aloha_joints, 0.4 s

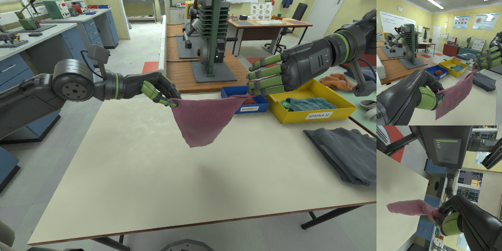R joints 140 42 -135 92 7 67 27, 456 -91 345, 44 70 -56, -85 52 -2, 0, tips 17 46 121, 21 60 126, 4 57 124, -12 53 122, -28 56 109. L joints 81 70 -63 127 91 -40 61, 426 109 291, -2 -76 -66, -96 20 -20, 0, tips 17 -43 123, 22 -58 126, 4 -55 124, -12 -53 122, -28 -54 109. Torso joints 335. Base. Head 10 44. Camera 103 15 527, 71 12 -70, 17 -98 0
[1.410, 1.220, -1.100, 2.216, 1.585, -0.707, 1.061, 0.00, 0.017, -0.043, 0.123, 0.022, -0.058, 0.126, 0.004, -0.055, 0.124, -0.012, -0.053, 0.122, -0.028, -0.054, 0.109, 2.439, 0.740, -2.348, 1.603, 0.122, 1.165, 0.467, 0.00, 0.017, 0.046, 0.121, 0.021, 0.060, 0.126, 0.004, 0.057, 0.124, -0.012, 0.053, 0.122, -0.028, 0.056, 0.109, 0.335, 0.000, 0.000, 0.000, 0.174, 0.768]

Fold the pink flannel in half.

[1.526, 1.192, -1.097, 2.326, 1.386, -0.904, 1.277, 0.00, 0.017, -0.056, 0.117, 0.021, -0.049, 0.122, 0.005, -0.053, 0.123, -0.012, -0.053, 0.122, -0.028, -0.054, 0.109, 2.337, 0.781, -2.218, 1.609, -0.028, 1.337, 0.512, 0.00, 0.017, 0.055, 0.117, 0.020, 0.049, 0.122, 0.004, 0.056, 0.123, -0.012, 0.053, 0.122, -0.028, 0.056, 0.109, 0.336, 0.000, 0.000, 0.000, 0.176, 0.768]
